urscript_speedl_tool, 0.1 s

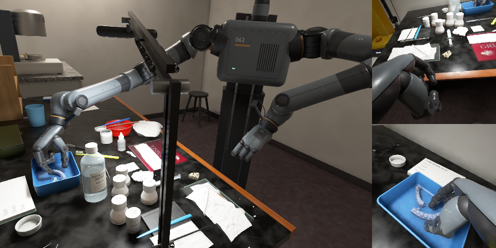R -392 423 610, 34 93 -17, -64 10 -76, 14, tips 17 25 124, 25 67 125, 6 44 75, -13 40 66. L 217 389 704, -29 90 32, 58 -10 81, 3, tips 17 -33 108, 25 -60 109, 6 -44 75, -13 -40 67. Camera 454, 3 37 93, 100 -7 0

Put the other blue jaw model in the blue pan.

speedl(in_tool([0.033, -0.008, -0.083, 0.00, 0.00, 0.00]), a=5) # right
rq_move(217) # right
set_thumb([0.000, 0.000, 0.000]) # right
set_index([0.000, 0.000, 0.000]) # right
set_middle([0.000, 0.000, 0.000]) # right
set_ring([0.000, 0.000, 0.000]) # right
speedl(in_tool([0.000, 0.000, 0.000, 0.00, 0.00, 0.00]), a=5) # left
rq_move(246) # left
set_thumb([0.000, 0.000, 0.000]) # left
set_index([0.000, 0.000, 0.000]) # left
set_middle([0.000, 0.000, 0.000]) # left
set_ring([0.000, 0.000, 0.000]) # left
